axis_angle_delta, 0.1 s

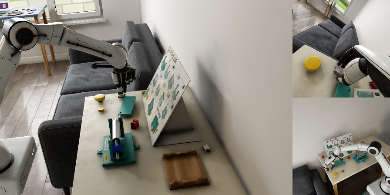R 577 449 31, 0 6 -100, 13 99 6, 30, tips 22 41 176, 34 92 178, 9 92 178, -14 57 94, -31 55 85. Base. Camera 596 -1030 730, 6 89 -45, 99 -11 -8

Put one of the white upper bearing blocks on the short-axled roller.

position: 0.0 0.1 -1.0; rotation: 0.60 -0.77 -0.22 0.2; gripper: 3.0; thumb: 0.0 0.0 0.0; index: 0.0 0.0 0.0; middle: 0.0 0.0 0.0; ring: 0.0 0.0 0.0; little: 0.0 0.0 0.0
base: 0.0 0.0 0.0
